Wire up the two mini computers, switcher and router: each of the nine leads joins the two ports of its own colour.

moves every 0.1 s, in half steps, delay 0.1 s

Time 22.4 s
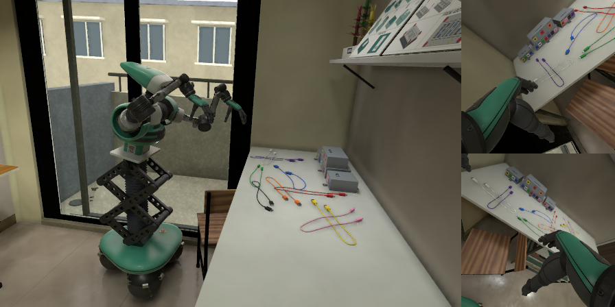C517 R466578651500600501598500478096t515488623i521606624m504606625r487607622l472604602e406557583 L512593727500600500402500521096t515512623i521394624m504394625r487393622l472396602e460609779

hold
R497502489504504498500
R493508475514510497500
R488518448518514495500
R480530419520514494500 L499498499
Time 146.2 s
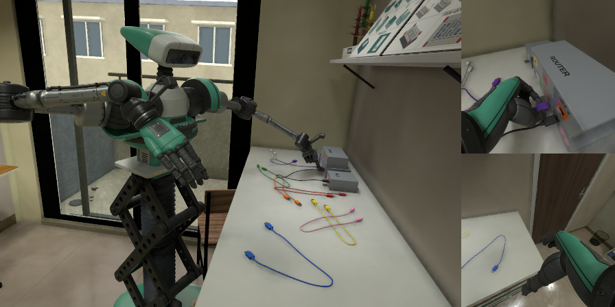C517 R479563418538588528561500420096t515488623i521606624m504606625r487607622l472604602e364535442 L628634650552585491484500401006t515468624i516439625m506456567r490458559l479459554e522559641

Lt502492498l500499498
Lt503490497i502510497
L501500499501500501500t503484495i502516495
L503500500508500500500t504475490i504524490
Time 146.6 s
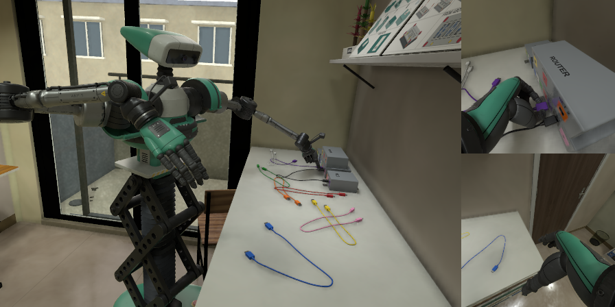C517 R479563418538588528561500420096t515488623i521606624m504606625r487607622l472604602e364535442 L628634650552585491484500401005t515468624i516439625m506456564r490457557l478458551e522559641

L504500498513500498500t505471488i506529487
L504500496506500500500i504529486
L505502491494500500500i502530485m500499499
L506506497485500502500t506472488i506529486
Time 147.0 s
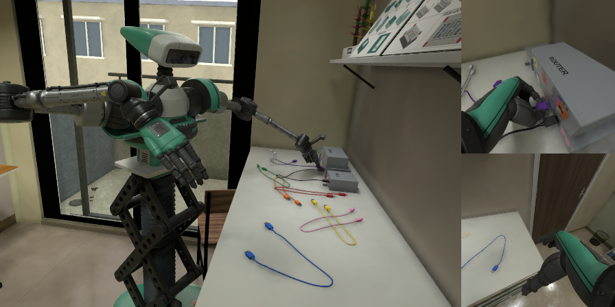C517 R479563418538588528561500420096t515488623i521606624m504606625r487607622l472604602e364535442 L628634650552585496484505401003t515466623i517439625m506456564r490457557l478458551e523560640

L506508500479500502500r500499499
L507506501
L507504501500500500500
L507502498507500498500
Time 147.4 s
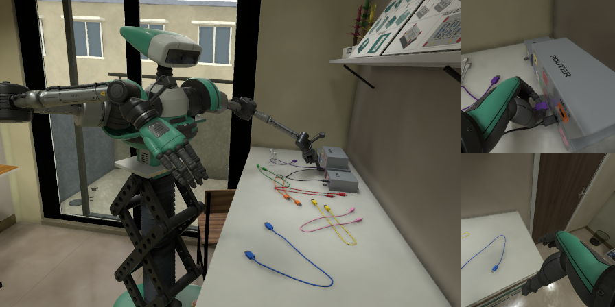C517 R478563418538588528561500420096t515488623i521606624m504606625r487607622l472604602e364535442 L628634650551585487484495401004t515466624i516440625m506455563r490457556l478458551e523559641

L507500495510500498500
hold
hold
hold
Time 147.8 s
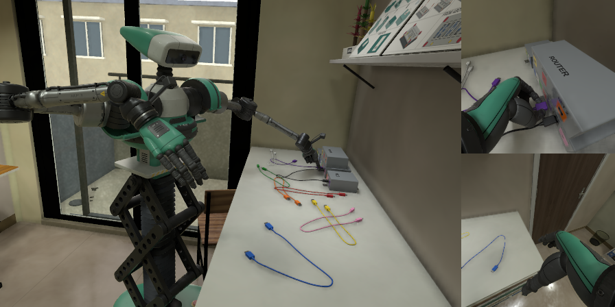C517 R479563418538588528561500420096t515488623i521606624m504606625r487607622l472604602e364535442 L628634650552585492484500401004t514466624i516440625m506455563r490457556l478458551e523560640

hold
L505504494500496500500e508500491
L508506491500490500500
L511506488500486500500
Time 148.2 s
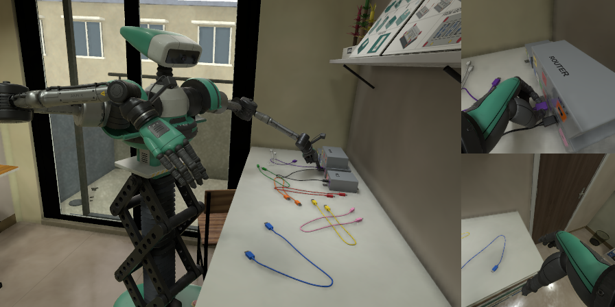C517 R478563418538588528561500420096t515488623i521606624m504606625r487607622l472604602e364535442 L628634650552585492486500401004t514466624i516440625m506455563r490457556l478458551e523560640

L514508488499486501500
L517506488499488501500
L518508487499490499500
L519510485499492499500t509472488i506528487
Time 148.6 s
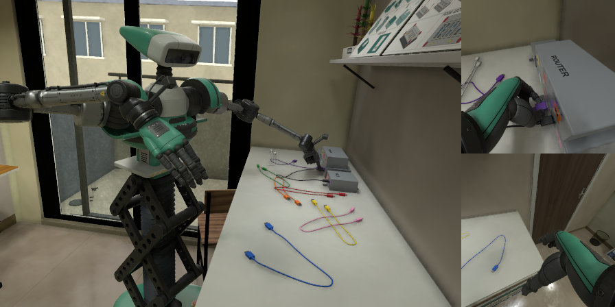C517 R478563418538588528561500420096t515488623i521606624m504606625r487607622l472604602e364535442 L629635650552586498496500400004t513466623i515439625m506455563r490457556l478458551e526562636

L521512486t506473488i506530486
L519510488
L518508489
hold
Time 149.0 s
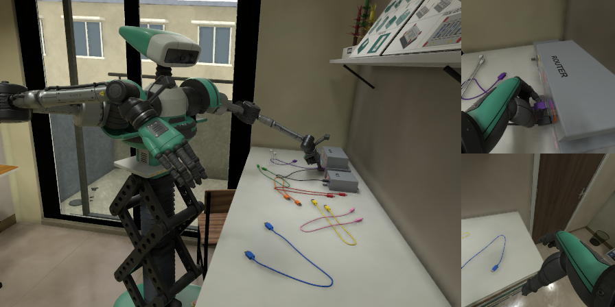C517 R478563418538588528561500420096t515488623i521606624m504606625r487607622l472604602e364535442 L630635649552585500500500400003t511464622i515438625m506455563r490457556l478458551e527564634

L510506490
hold
L511508491
hold
hold
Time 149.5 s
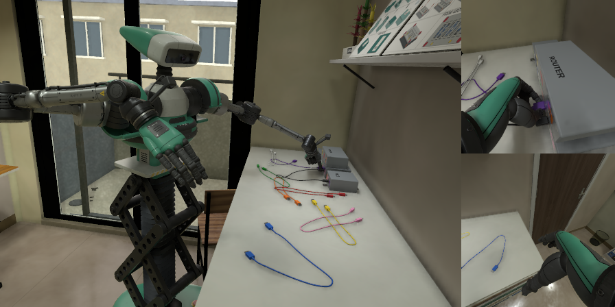C517 R478563418538588528561500420096t515488623i521606624m504606625r487607622l472604602e364535442 L631634649552585500500500400003t510464622i515438626m506455563r490457556l478458551e528564633

hold
L512506490
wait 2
L507504498500510500500t506481493i504524491
L503500503500518500500t502493498i501509498
L502500504499520499500t500501500i500499500
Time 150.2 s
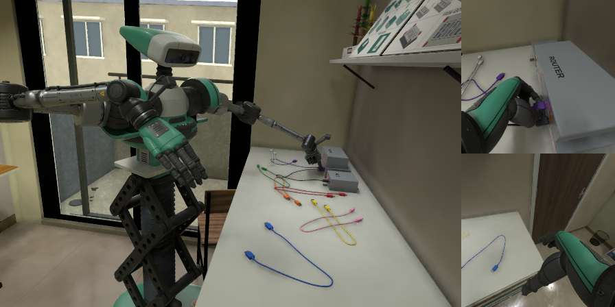C517 R478563418538588528561500420096t515488623i521606624m504606625r487607622l472604602e364535442 L631634649552585499498500400003t510464622i515437626m506455563r490457556l478458551e527563634

L503502503499516499500i500499500
L501502501500510500500t500501500i500499500
L500500503500506500500t500502500i500499500
L496490502500504500500t500503500i500498499
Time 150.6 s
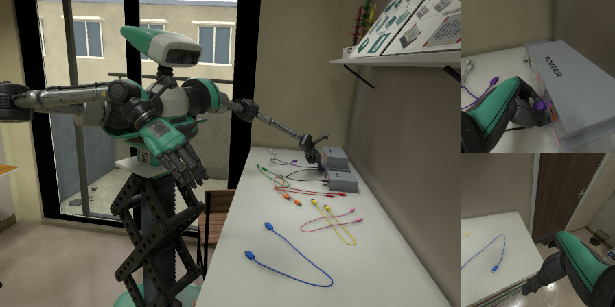C517 R479563418538588528560500420096t515488623i521606624m504606625r487607622l472604602e364535442 L631634649552585493487500401006t510466622i515435626m506455563r490457556l478458551e525561637

L492474503500504500500
L482458508500500500500t502508501i500495500m500502503r500502503l501502502
L469452513500494500500t504508501i500496500m500501503r500501503l501502503
L456450522500484500500t504506501m500501508r500502506l500502506
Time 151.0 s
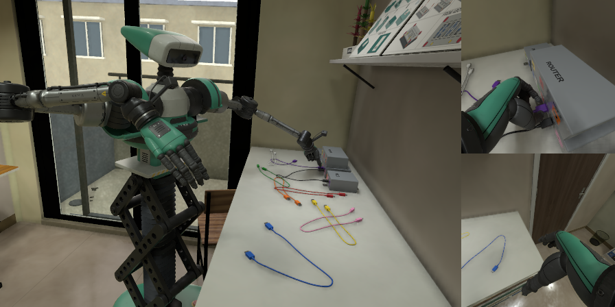C517 R479563418538588528561500420096t515488623i521606624m504606625r487607622l472604602e364535442 L629629650552585492485500401011t510470623i515432625m506455563r490457557l478459552e523557641

L446454532500472503500m500501507r500501504
L442464542500466503500m500501504
L440474550500466503500t501501501i500501500m500500502r500500502l501500502
L439484558499466501500m500500502r500500502
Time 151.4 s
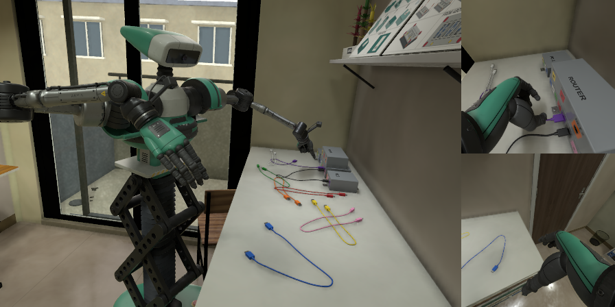C517 R479563418538588528561500420096t515488623i521606624m504606625r487607622l472604602e364535442 L620620655552585500499500400018t514476624i515429625m506457571r490459562l478461557e517549647

L440492562499466501500r500500502l501500502
L443502564500466503500m500499502r500500502
L449510564500466503500
L458520560500466503500r500501501
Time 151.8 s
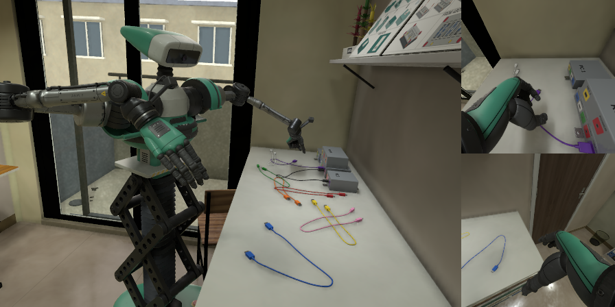C517 R479563418538588528561500420096t515488623i521606624m504606625r487607622l472604602e364535442 L605618670550586514527500404018t515477625i515430625m506457573r490459565l479461559e512543651

L467528556500464503500
L478536548499466501500
L490540540499468501500
L500536530501474501500
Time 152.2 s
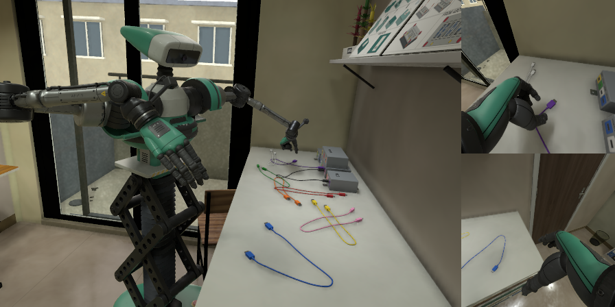C517 R479563418538588528561500420096t515488623i521606624m504606625r487607622l472604602e364535442 L598623683544586525551499414018t515477625i515430625m506457574r490460566l479461560e514546650

L506530517501480501500
L505516507500488500500
L501504501
hold
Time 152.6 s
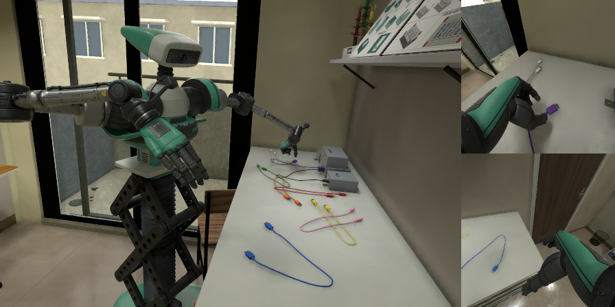C517 R479563418538588528561500420096t515488623i521606624m504606625r487607622l472604602e364535442 L598630687539587532564500423018t515477625i515430625m506457574r490460566l479461560e519554645

hold
L507518507
L518536513
L520538513
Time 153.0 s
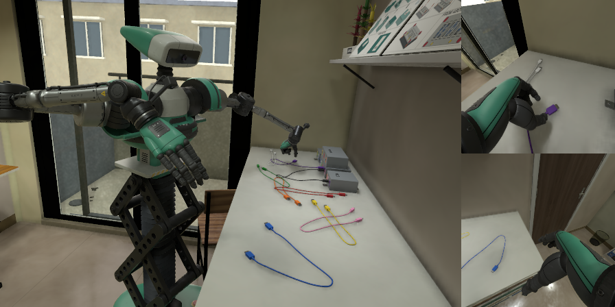C517 R479563418538588528561500420096t515488623i521606624m504606625r487607622l472604602e364535442 L599631688539587532564499423018t515477625i515430625m506457574r490460566l479461560e520556644

L516532512
L512524511500502500500
L509518508
L506512505
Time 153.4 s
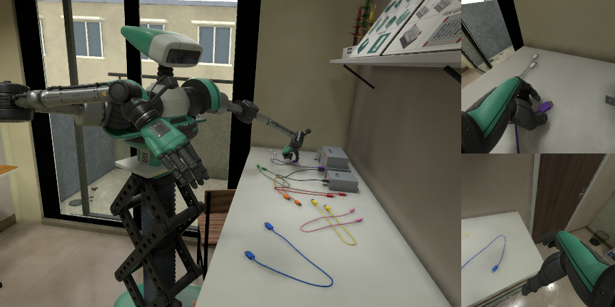C517 R479563418538588528561500420096t515488623i521606624m504606625r487607622l472604602e364535442 L602638691538587531563500423018t515477625i515430625m506457574r490460566l479461560e525564637

L504508501
hold
hold
hold
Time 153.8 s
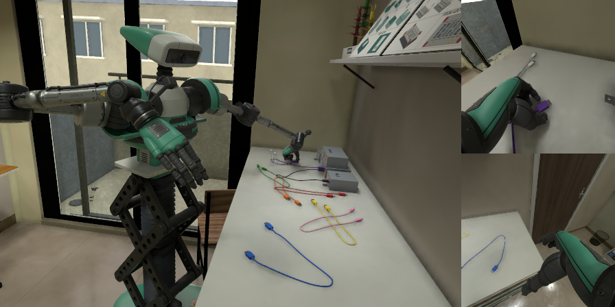C517 R479563418538588529561500420096t515488623i521606624m504606625r487607622l472604602e364535442 L603640691539587531563499422018t515476625i515430625m506457574r490460566l479461560e526566634

Lt500495500i500505500
L501502501
Lt500495500i500505500
Lt499495500i500505500
Lt499495500i500505500
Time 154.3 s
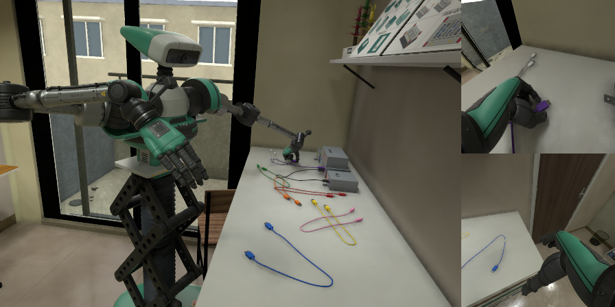C517 R479563418538588529561500420096t515488623i521606624m504606625r487607622l472604602e364535442 L603640692539587531563500422012t516472625i515434625m506456574r490460566l479461560e526566634

Lt499495499i500505499
Lt500490497i501509497m500500498r500499498l500500498
Lt500488496i502511496m500500497r500500497
L499500501m500500497r500500497l501500497
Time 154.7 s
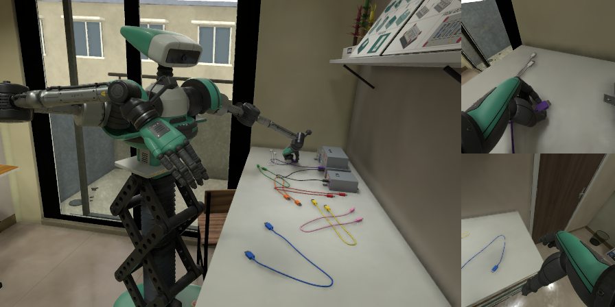C517 R479563418538588529561500420096t515488623i521606624m504606625r487607622l472604602e364535442 L604640691539587531563499422006t516469625i515439625m506456573r490460565l479461559e526566634

Lt500488497m500500497r500500497
L499492501t500490498i501508498m500500497r500500497l501499497
L497482497t500494499i500505499m500500497r500500497
L491466486500502500500t500496499i500504499m500500497l500500498
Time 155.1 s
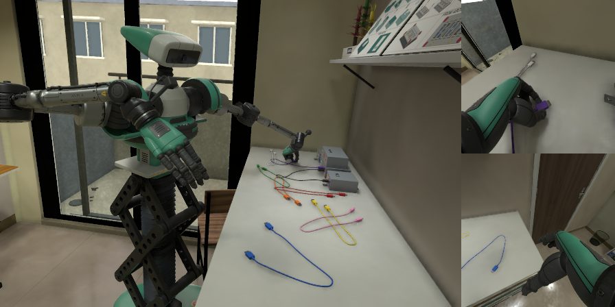C517 R479563418538588528561500420096t515488623i521606624m504606625r487607622l472604602e364535442 L603639692539587531563500422005t515468624i516439625m506456569r490460561l479461556e526565635

L483452468500506500500r500499498l500499498
L481442447501516499500t501496499l500499499
L482444426501524499500t501495499i501506499
L487452411500526500500t501494498i501506498r500499500
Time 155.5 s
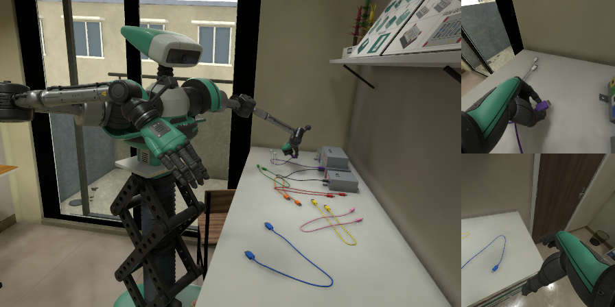C517 R479563418538588528561500420096t515488623i521606624m504606625r487607622l472604602e364535442 L601630685541586529559500419006t515468624i515438625m507456567r490459559l479459553e519554645

L495462405500526500500t501492498i501507498m500500499r500499499
L500472402500524500500m500499498l500500499
L505478401500524500500t501490497i501509497r499499498
L508484401500522500500i501510497m500499498l500499498
